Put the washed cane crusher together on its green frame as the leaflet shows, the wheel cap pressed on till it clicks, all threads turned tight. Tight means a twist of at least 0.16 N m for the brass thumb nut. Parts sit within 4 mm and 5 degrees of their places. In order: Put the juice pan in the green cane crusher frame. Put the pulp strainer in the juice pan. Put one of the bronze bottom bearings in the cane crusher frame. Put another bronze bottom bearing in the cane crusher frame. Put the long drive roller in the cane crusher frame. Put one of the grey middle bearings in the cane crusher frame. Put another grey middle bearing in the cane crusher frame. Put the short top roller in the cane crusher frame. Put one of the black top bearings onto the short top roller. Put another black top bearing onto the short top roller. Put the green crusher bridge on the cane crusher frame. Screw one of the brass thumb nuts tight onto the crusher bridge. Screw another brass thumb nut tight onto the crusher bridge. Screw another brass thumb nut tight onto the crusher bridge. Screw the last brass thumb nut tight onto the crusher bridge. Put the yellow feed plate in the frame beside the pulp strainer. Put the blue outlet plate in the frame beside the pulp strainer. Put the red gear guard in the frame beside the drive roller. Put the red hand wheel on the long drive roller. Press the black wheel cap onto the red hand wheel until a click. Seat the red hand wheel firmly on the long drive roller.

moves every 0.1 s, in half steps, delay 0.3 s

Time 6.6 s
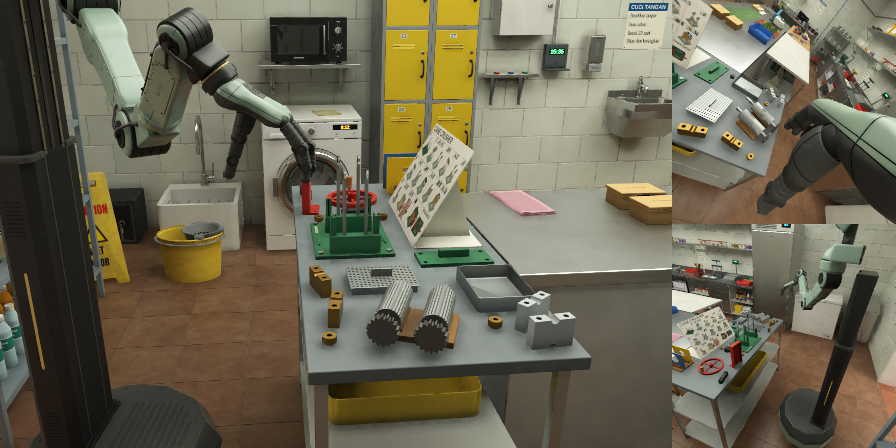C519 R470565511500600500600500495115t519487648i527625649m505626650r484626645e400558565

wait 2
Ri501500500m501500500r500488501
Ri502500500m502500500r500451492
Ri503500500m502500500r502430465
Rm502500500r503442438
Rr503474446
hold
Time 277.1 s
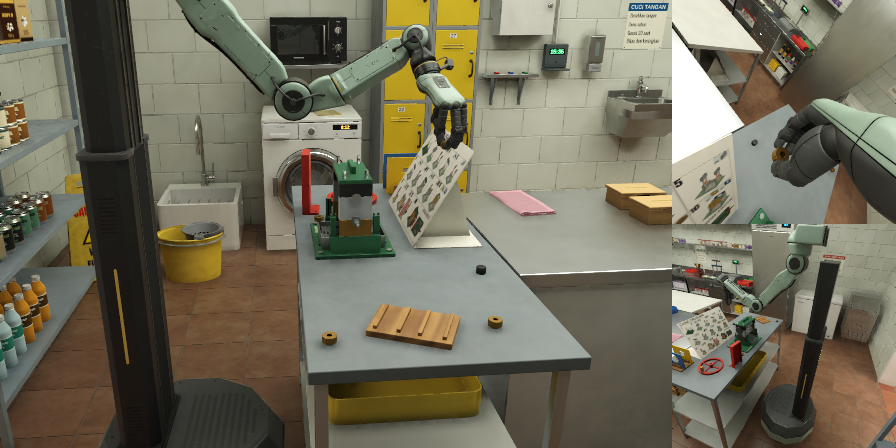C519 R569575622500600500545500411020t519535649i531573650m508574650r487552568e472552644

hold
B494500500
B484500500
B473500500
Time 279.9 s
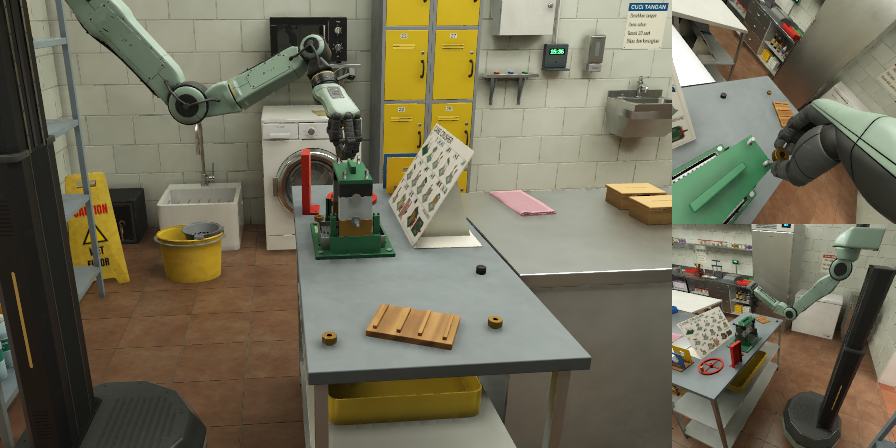C519 R505581618500600500545500411020t519535649i531573650m508574650r487552568e407554639

R500502500
R500500500
hold
hold
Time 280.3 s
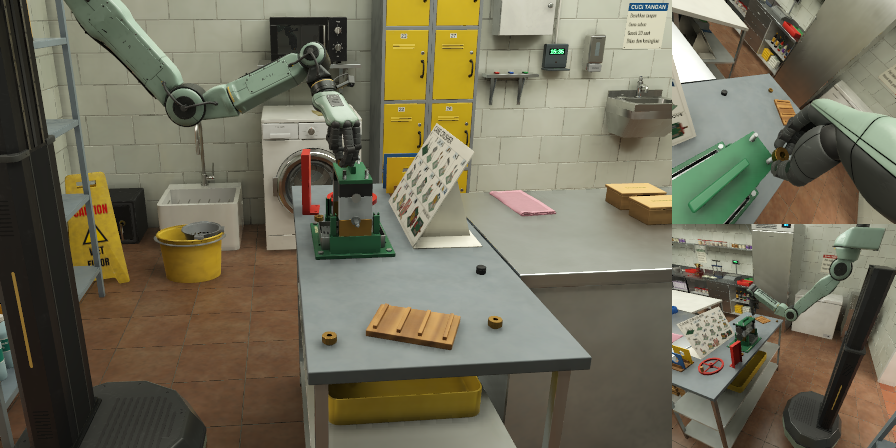C519 R504585618500600500545500411020t519535649i531573650m508574650r487552568e405555639

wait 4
R501498504496500501500
R503498507489500505500
R505498509487500506500
R505498509487500506500
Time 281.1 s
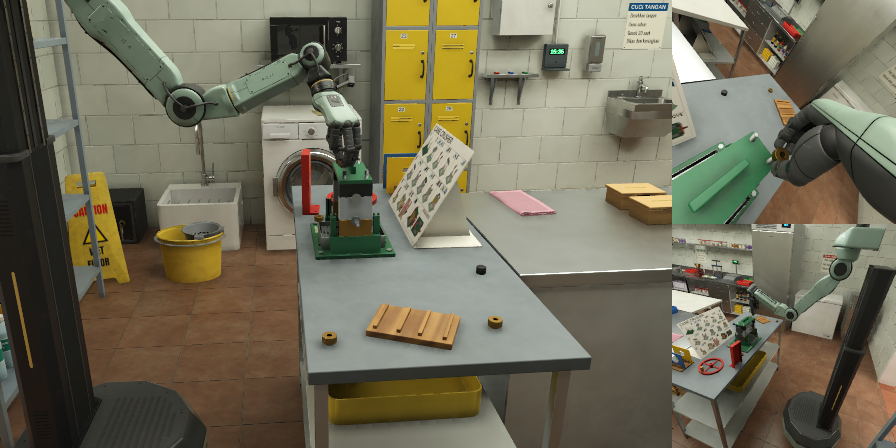C519 R504585618500600500545500411020t519535649i531573650m508574650r487552568e405555639

R503498507489500505500
R502500502
hold
R500498500
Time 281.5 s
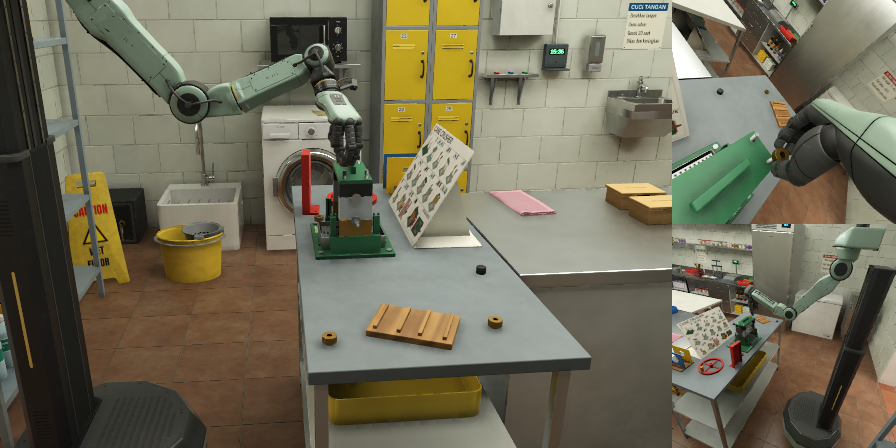C519 R505585619496599491545494411020t519535649i531573650m508574650r487552568e408553642

hold
hold
hold
R500502500
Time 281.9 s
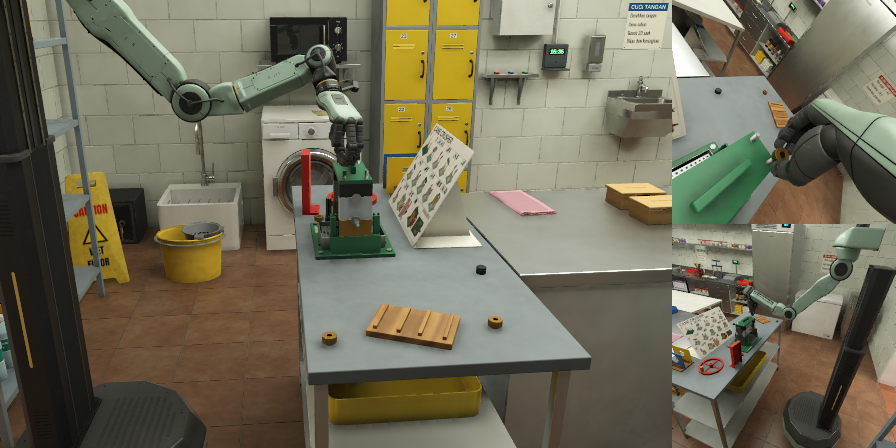C519 R505585619495599489545493411020t519535649i531573650m508574650r487552568e408553642

hold
R500506500
R500510500498500500500
R498512500
R498510500
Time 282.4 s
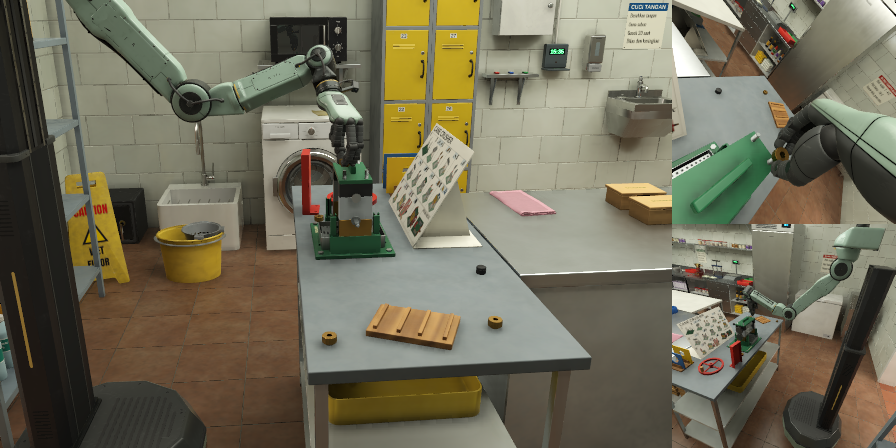C519 R505585619495599489545493411020t519535649i531573650m508574650r487552568e408553642

R500506500
hold
R500502500
hold
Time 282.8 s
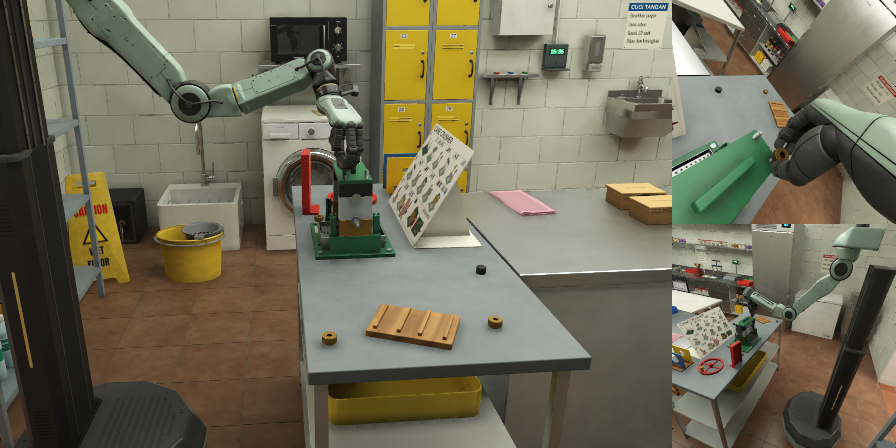C519 R505587619495599489545492411020t519535649i531573650m508574650r487552568e407553642

hold
R500504500
R500510500
R500514500
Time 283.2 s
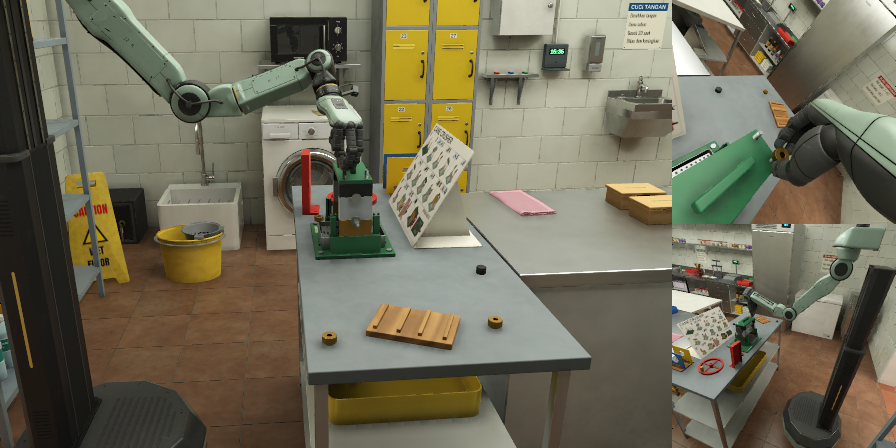C519 R505587619495599489545492411020t519535649i531573650m508574650r487552568e407553642

R500516500
R500518500
R500520500
Rt502515496i499493498m500497500
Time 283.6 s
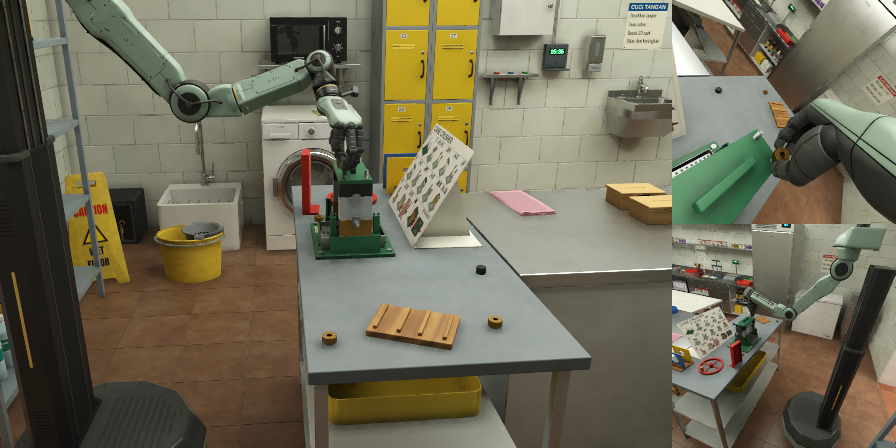C519 R506588619496599488545491411019t519534649i531572650m508573649r487552568e407553642

R498516498502500502500
hold
hold
Rt501509498i499495499m500497499
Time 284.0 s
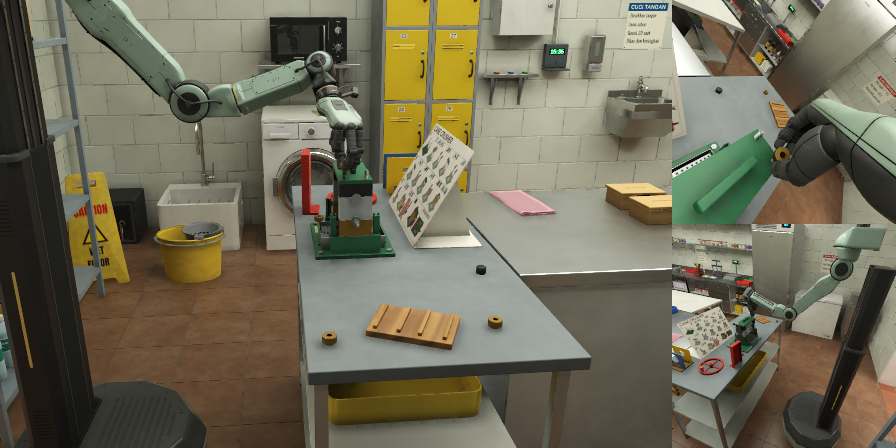C519 R506588619496599488545491411019t519534649i531572650m508574649r487552568e407553643

R498512500t500501500i500499500m500499500
R502502502508500497500t501498500i500499499m500499499
R505502507515500494500i500500499m500500499
R511508522515500492500t501498500
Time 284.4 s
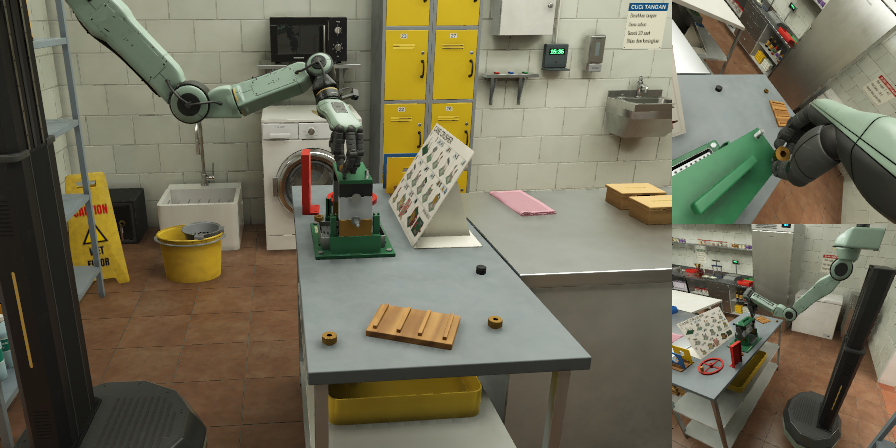C519 R505590619495599489545492411020t518535649i531573650m508575650r487552568e407554642

R511512534513500494500i500501500m500499499
R491510521t500496500i500504500m500498498
R466504495i500508500m500495497r500498505
R446502482t500498500i499507500m499492496r500499506
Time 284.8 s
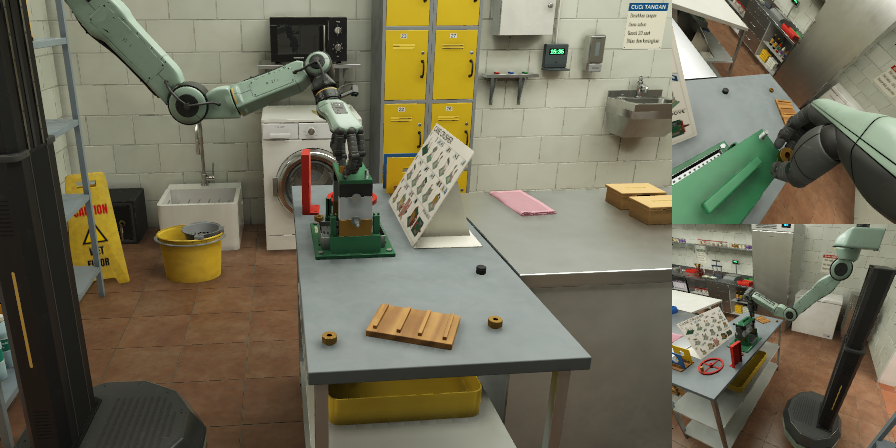C519 R507591622500600498545499411028t519533649i532574650m508585652r487552568e406554641

R446500480t500501500m499489496r500499506
R483502465m499492497r500499506
R527500453i498489499m500500501r500498505
R542498474m500503502r500499504
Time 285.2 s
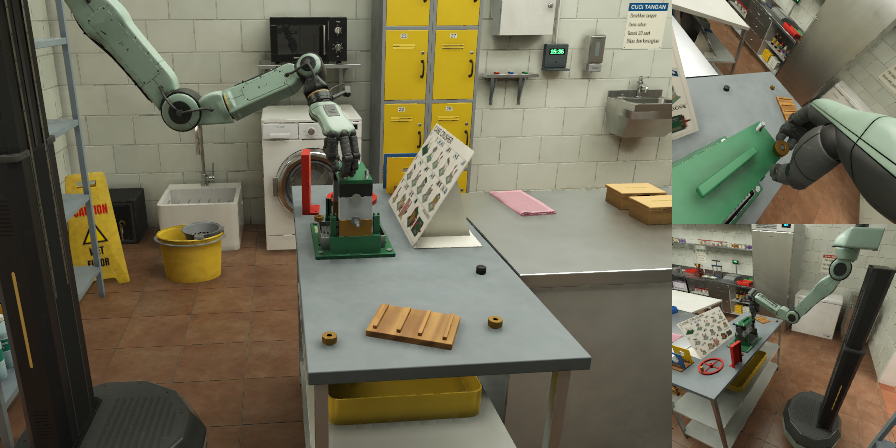C519 R500591619501600499545499411036t519530649i532590651m508580648r487550574e399559639

R538502503i500499500
R536500515t504503500i500501500
R536498519t509506500
R518500541t511510499
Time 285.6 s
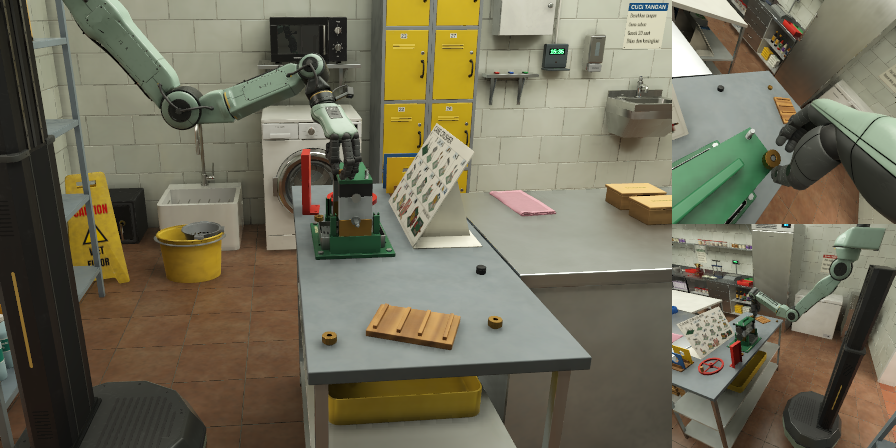C519 R504591614500600500545500411034t513527649i530580650m508580649r487548579e403557637

R496502558t508511499
R471502532t502503499
R454498495t498499500
R443502478m500492498
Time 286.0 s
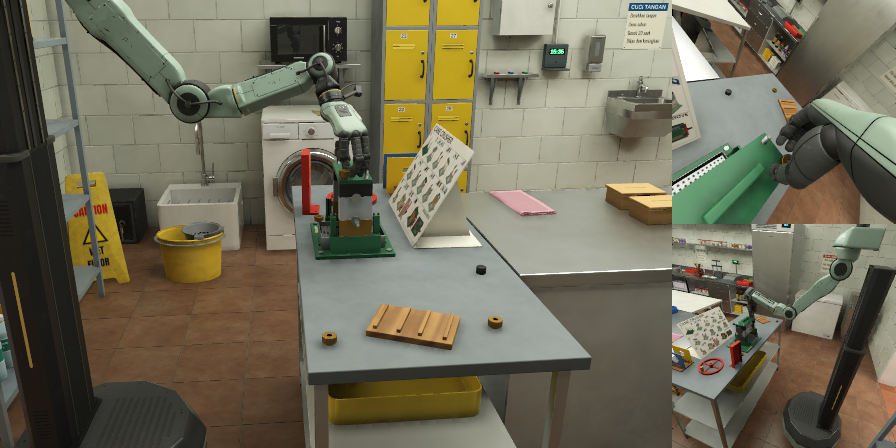C519 R509592622500600499545499411031t522532648i530581650m508583650r487549579e407554641

R447502476m499488497
R483504463m500491498
R525504453t499499500i498490498m500499500
R542500474m500502500
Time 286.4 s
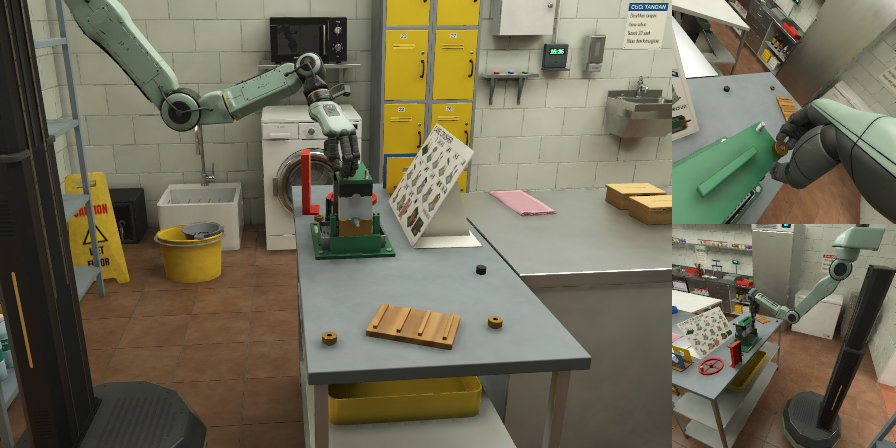C519 R500591619501600499545499411035t520531648i532589651m508581650r487549579e399559639

R538500503i500499500m500503501
R536500515t504503500i501501500
R536500519t508507500
R519500539t510511500
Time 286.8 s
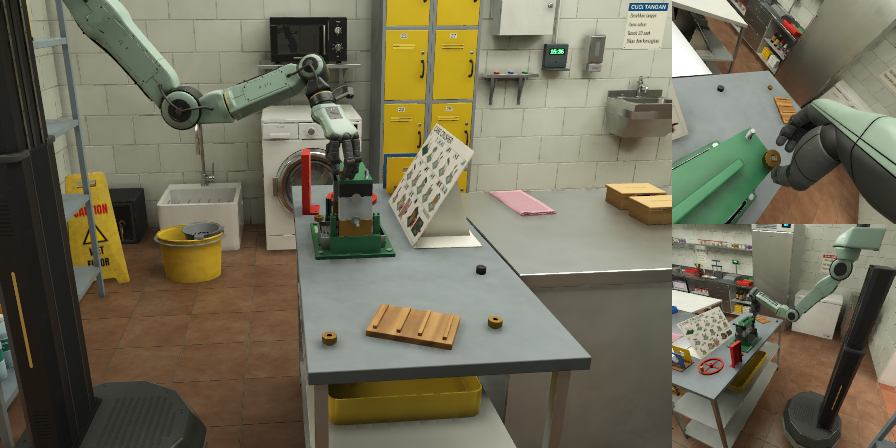C519 R504592614500600500545500411034t514527648i530580649m508580649r487549579e403557637

R494500556t507512499i500501501
R469502532t501503500
R454500495t498499500
R442502480t497497500m499492498
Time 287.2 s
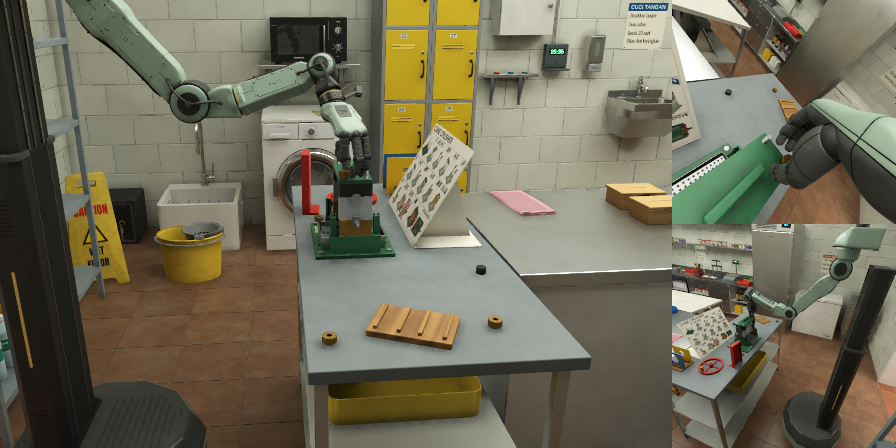C519 R509592622500600499545499411030t522533649i531581650m508583651r487549579e407554641

R449502476m499489497
R485504463i498492498m499492497
R525502453i497489498m500499500
R540498473i499495499m500502501
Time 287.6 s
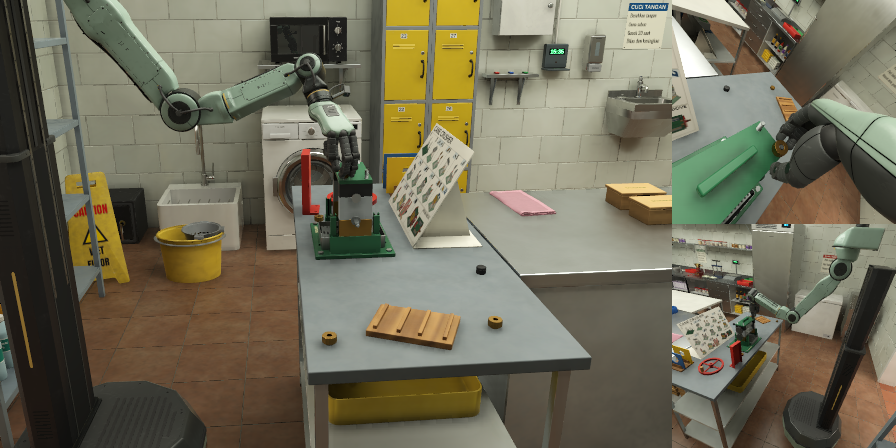C519 R501591620501600499545499411036t520531649i533590652m508583650r487549579e401558640

R538500503i500499500
R536500515i501502500
R536500519t508507500
R519500539t510511500
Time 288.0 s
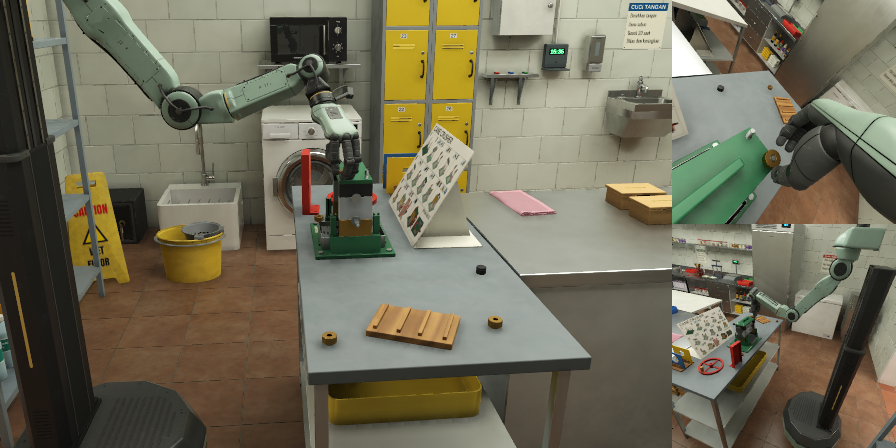C519 R505592614499600500545500411036t513525649i530580650m508581650r487549579e405556637

R494500556t507511499
R469502532t501503500
R454500495t498499500
R443502478m499492498
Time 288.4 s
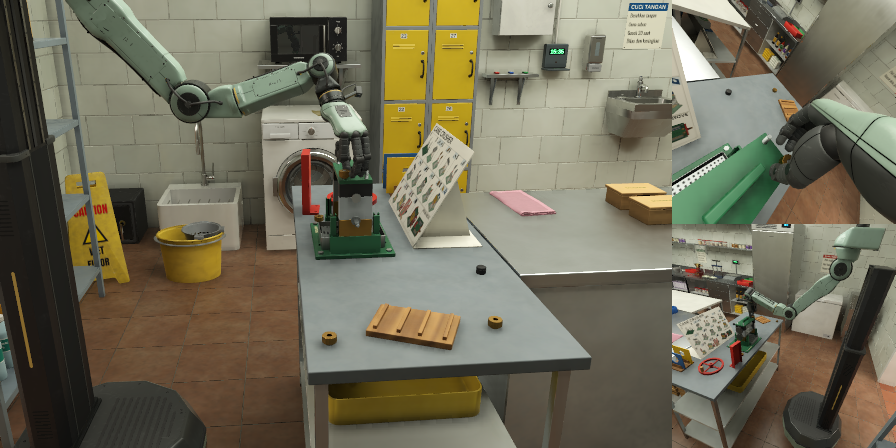C519 R509592622500600499545499411031t522533649i531582650m508583650r487549579e407554641

R449502476t498498500m499488497
R483504463i497492499m500492497
R523502453i497489499m500499500
R529500464m500502501
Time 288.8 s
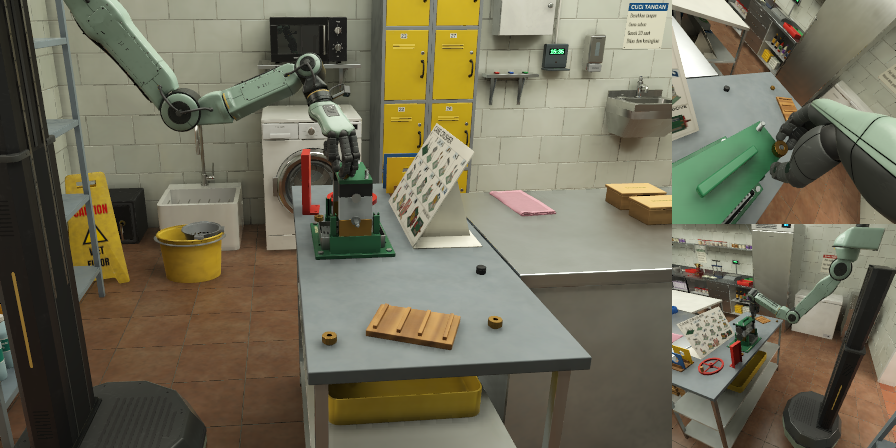C519 R501591620501600499545499411035t520532649i533590651m508583650r487549579e401558640

Ri500499500
R503500496i501502500
Rt503504499m500501500
R502500500t503505499
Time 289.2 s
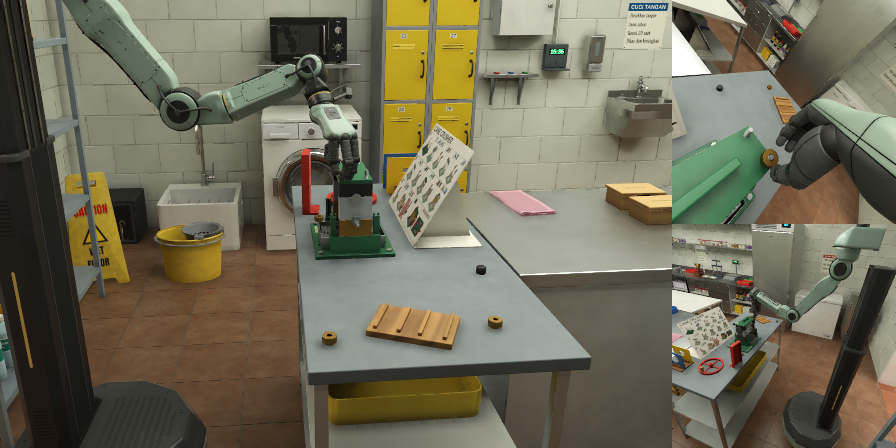C519 R503592613500600500545500411033t517528649i530579650m508580650r487549579e402557637

R513502508t503505499
R526500516t503506499
R536500517t506506500
R540498520t510508500
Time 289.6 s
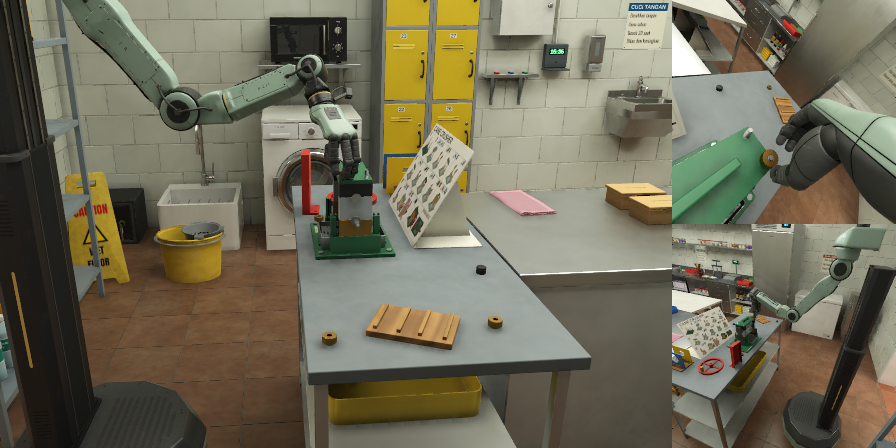C519 R504592613500600500545500411034t516528649i531581650m508582650r487549579e403557637

R523500540t513512499
R498502556t509513498
R469502532t501502500
R454496495t498497501
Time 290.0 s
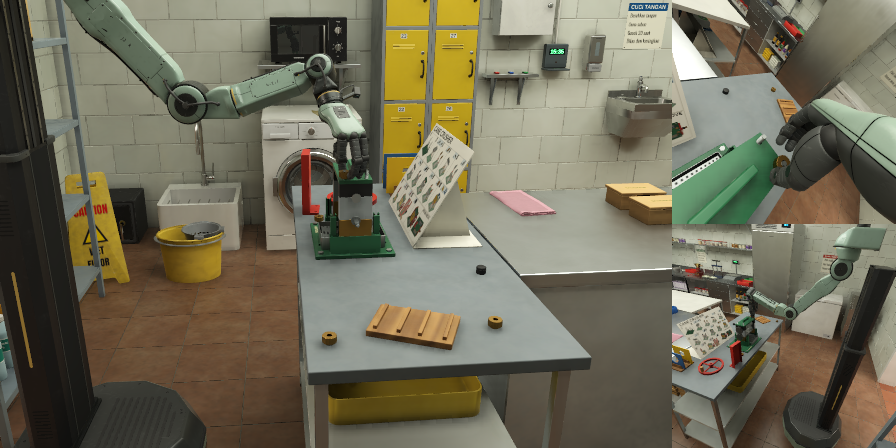C519 R509592619500600500545500411031t522532649i531581650m508582650r487549579e408553640

R442500480t496495501m499492498
R449502478m499489497
R485504463i497492499m500492498
R525502453i497489499m500499500
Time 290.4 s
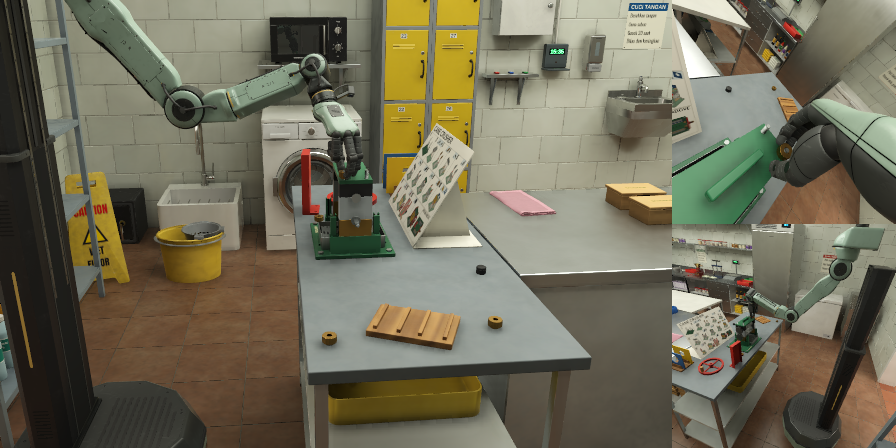C519 R502591620501600499545499411035t521533649i533589651m508586651r487549579e401558640

R540498473m500502500
R538500503i500499500m500503501
R536500513i501501500
R536500519t508506500i501502500
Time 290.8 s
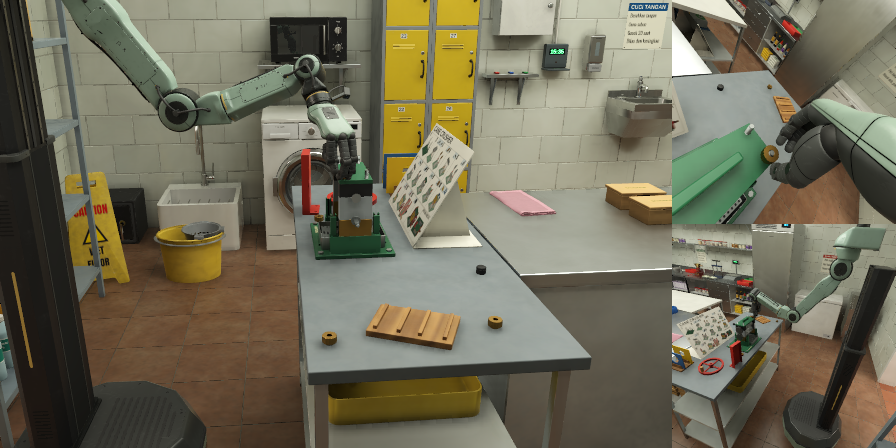C519 R504592613500600500545500411033t516528649i530580650m508580649r487549579e403557637

R518502541t510511499
R496500556t507512499
R469500530t501503500
R454498495t498499500m500498499
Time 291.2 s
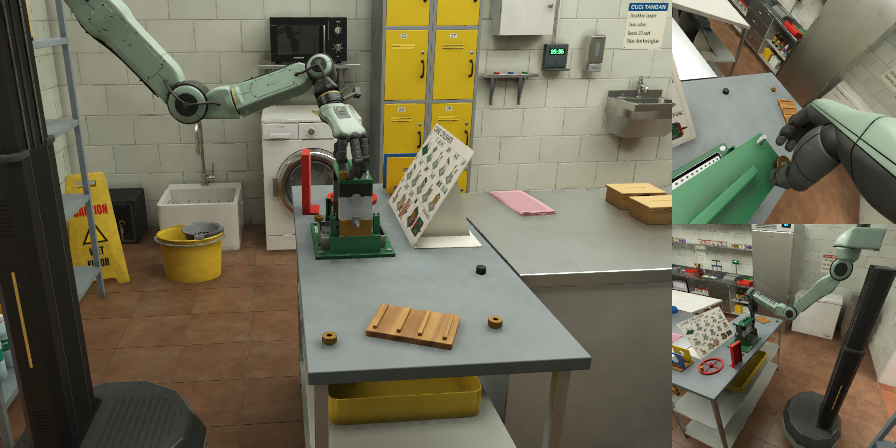C519 R509592617500600500545500411036t518527649i531581650m508582650r487549579e407553638

R442502480t497497500m499492498
R449502476m499488497
R483504461i498492499m499491497
R523502453i497489498m500499499
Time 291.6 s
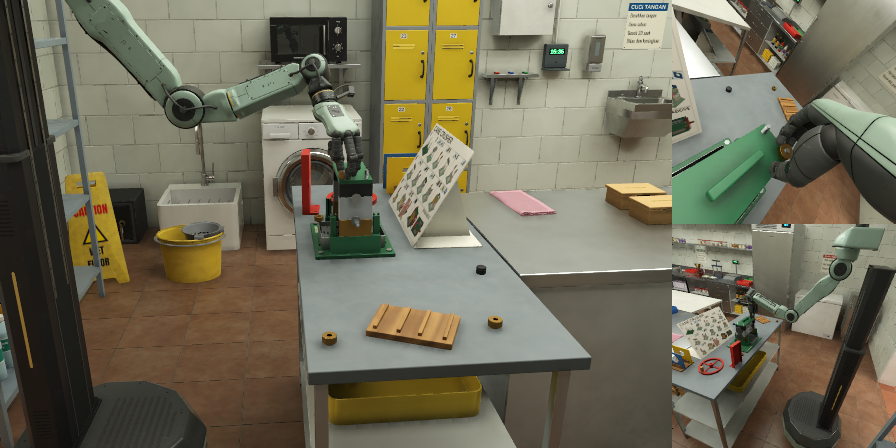C519 R504592621501600499545499411036t521532649i532585651m509589652r487549579e403556641

R540500473i499495499m500502501
R538502503i499500500
R536500515t504503500i501502501
R536500519t509506500m500501500
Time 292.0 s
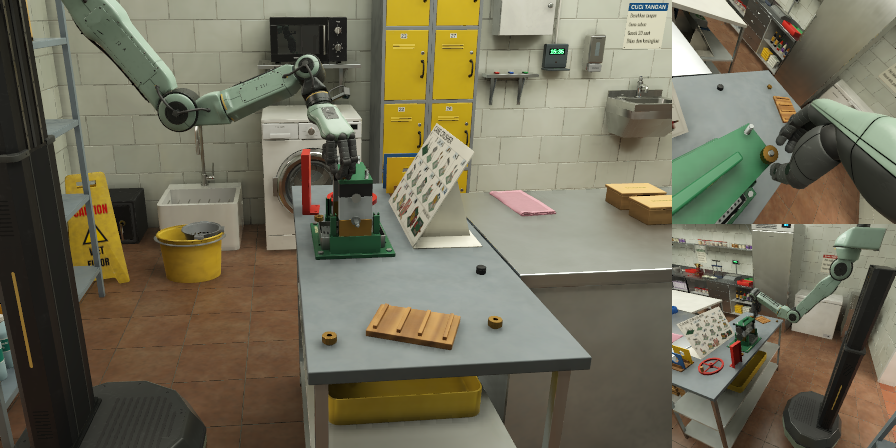C519 R503592613500600500545500411031t519530649i530580650m508579649r487549579e401558637

R520502541t511510500
R496502558t507511499
R469502532t501503500
R454498493t498500500
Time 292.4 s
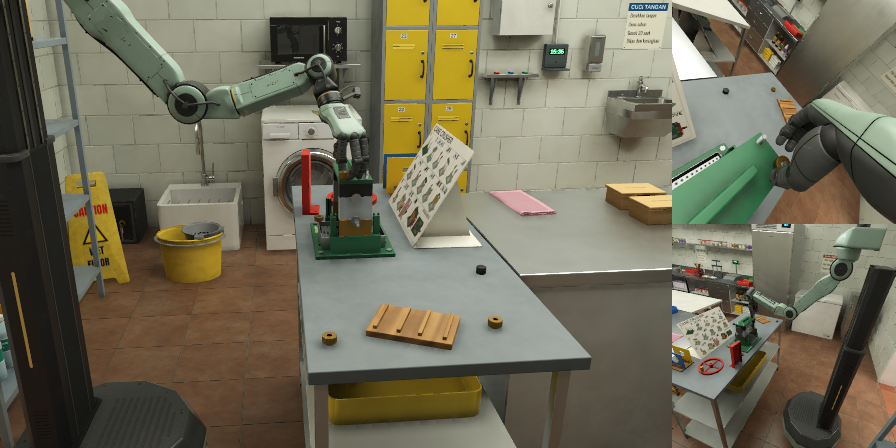C519 R509592617500600500545500411036t518526649i531581650m508581650r487549579e407553638

R443502478t497498500m499492498
R449502476m499488497
R483502463i497492498m499491498
R523502453i497489498m500499500
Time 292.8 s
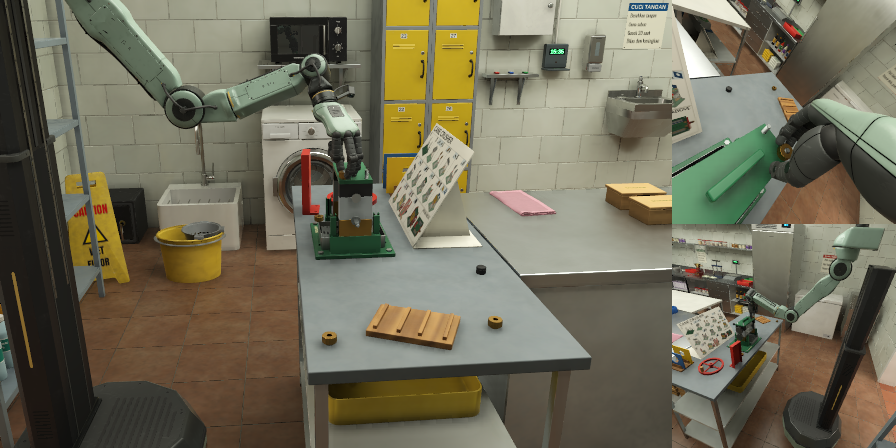C519 R504592621501600499545499411035t521532649i532585651m509589652r487549579e403556641

R540500473m500502501
R538502503i501500500
R536500513t504503500i500502500
R536500519t510505500i500502500m500501500
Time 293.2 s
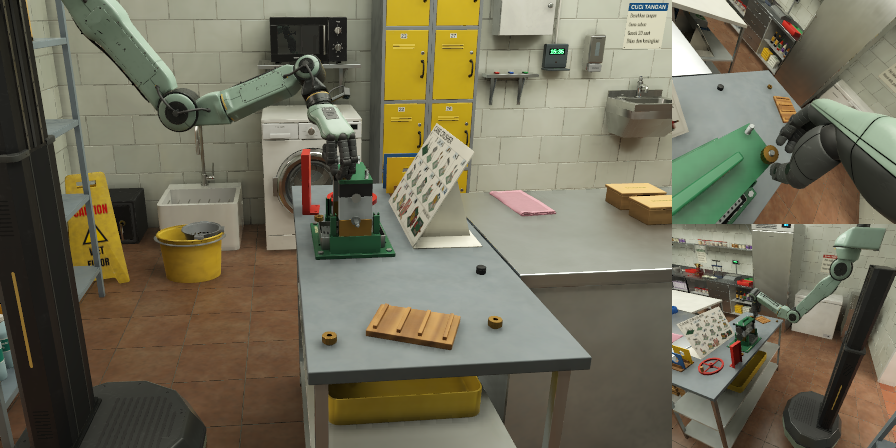C519 R504592613500600500545500411032t516528649i530580650m508580649r487549579e403557637

R522500544t515508500
R503498563t516511500
R475502535t504505500
R454500495t498500500
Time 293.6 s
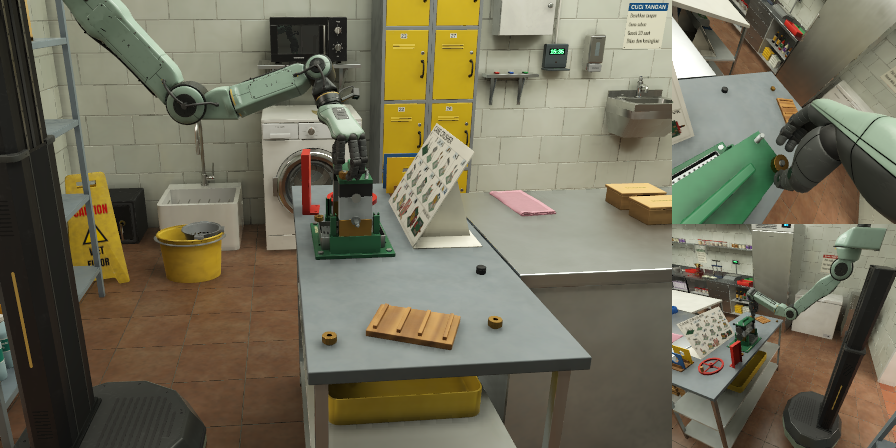C519 R509592619500600500545500411034t519528649i530582650m508581650r487549579e407553639

R441502477t496498500m499492498
R445502478m498488497
R486506484502502502500i498494499m499489497
R530508490i497489499m500498500
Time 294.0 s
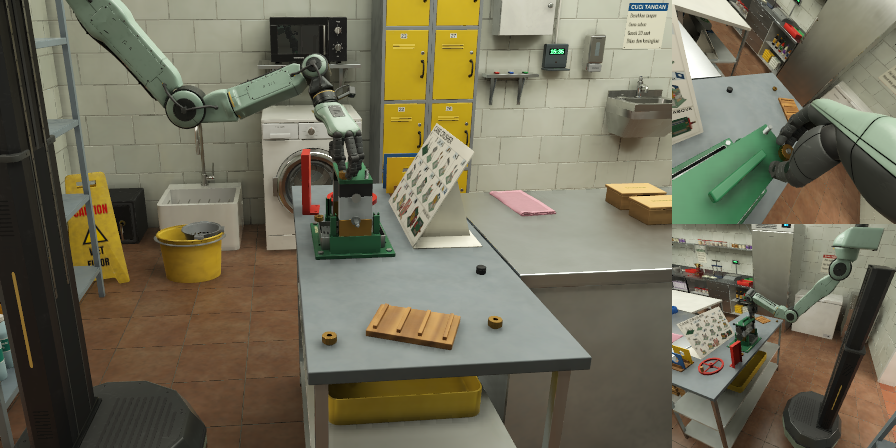C519 R503592621501600499546499411037t521532649i532587651m509588651r487549579e401558640

R537504497i499490499m500502501
Ri499493499
Ri501500500
Ri501503500
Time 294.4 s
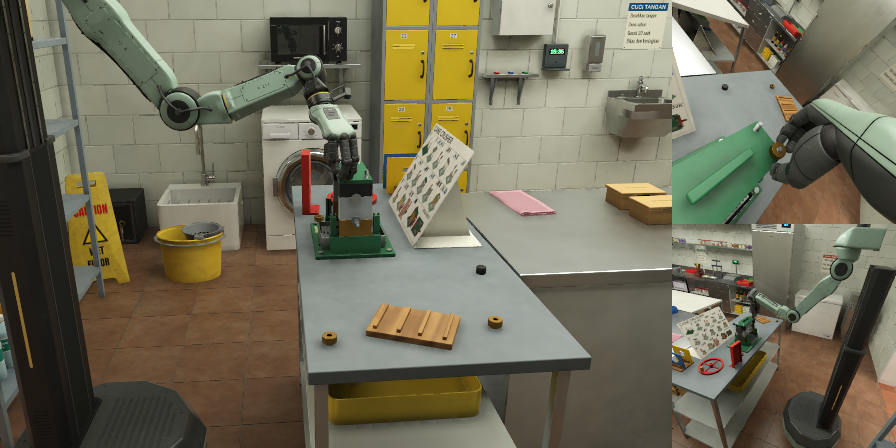C519 R504593618500600500545500411030t520531649i530580650m508580650r487549579e403556639

R496498497
hold
hold
R504502499
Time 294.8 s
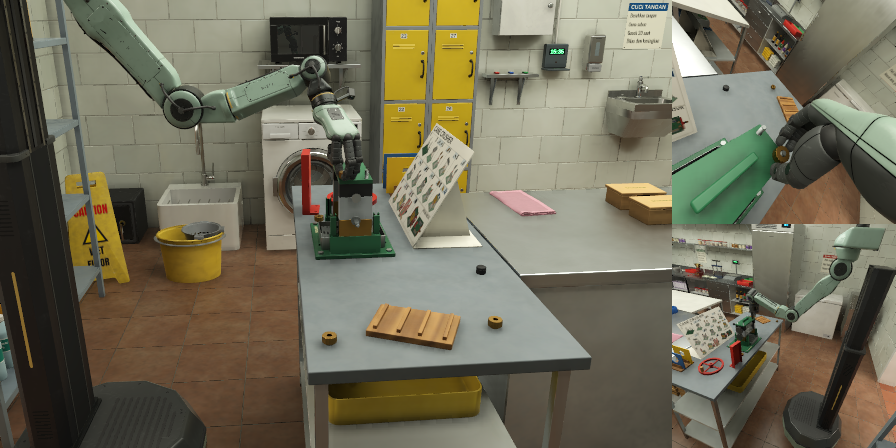C519 R504593618500600500545500411031t519531649i531581650m508581650r487549579e403556639

hold
hold
R498500500
hold
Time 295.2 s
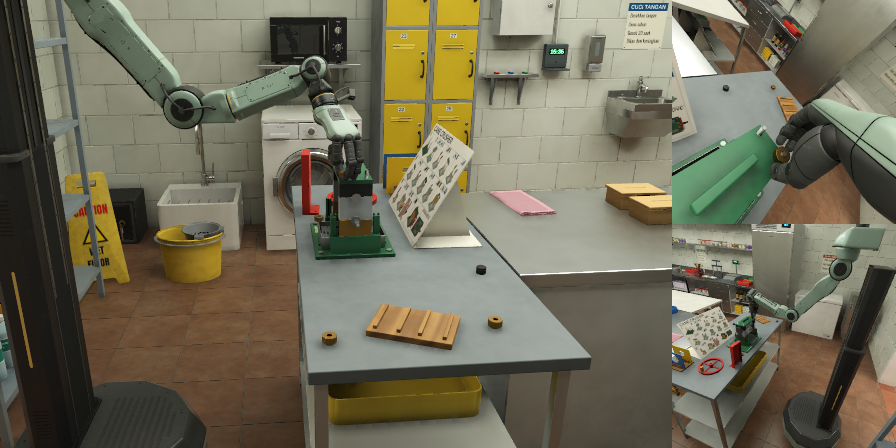C519 R505593618500600500545500411031t519531649i531581650m508581650r487549579e404556639

R500500500500486500500
R500500500500462500500
R500500500500446500500
R498498500500442500500
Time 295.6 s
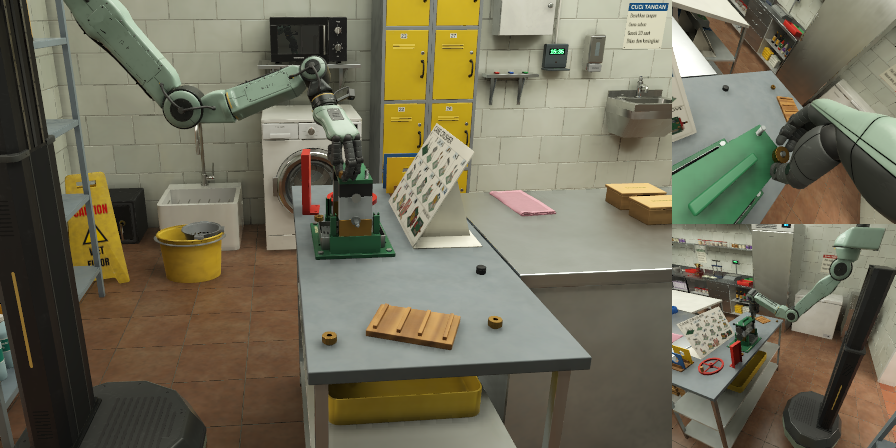C519 R505593618500600500549500413031t519531649i531581650m508581650r487549579e403557639

R498500500500454498500
R500500500500478498500
hold
hold
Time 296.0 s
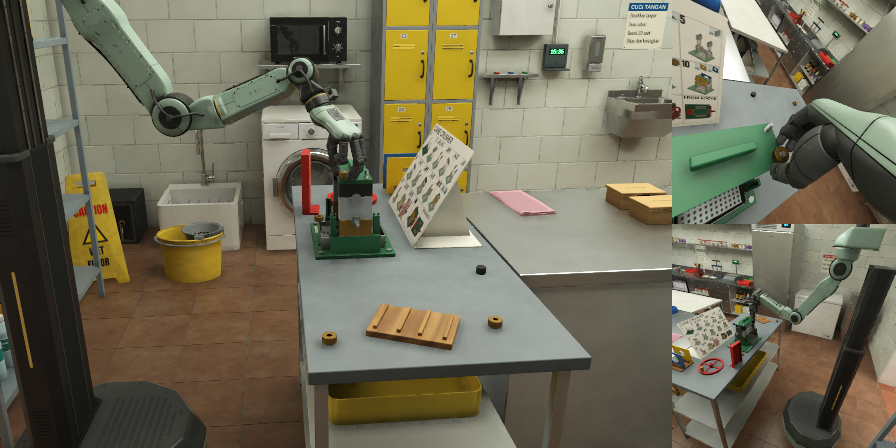C519 R505593618500600499576500435031t519531649i531581650m508581650r487549579e398561636

hold
R500500500
Rt500502500m501498500
Rt500505500i500496500m501495500
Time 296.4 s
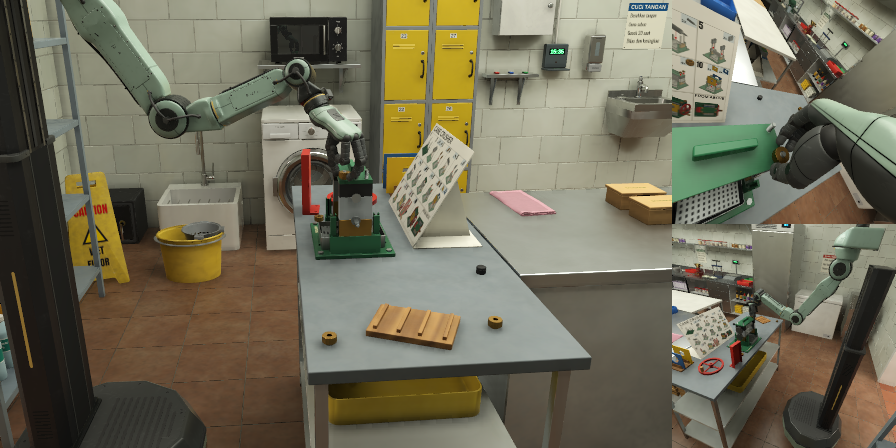C519 R505593618500600499579499439031t519531649i531581650m508581650r487549579e396562635

Rm500495500
Rt500499500i500496500m500495500
Rt500499500i500496500m500495500
Rm500499500
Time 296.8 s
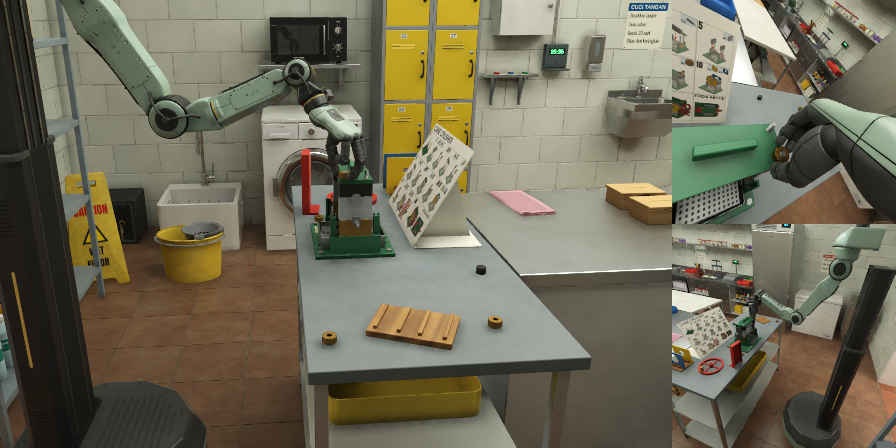C519 R505593618500600500579499439025t519533649i531578650m508577650r487549579e396562635

Ri500496500
Rt500502499i499500500m500498499
Rt501515496i499495498m499492497r500500499
Rt503526492i498490496m499486494r500500496
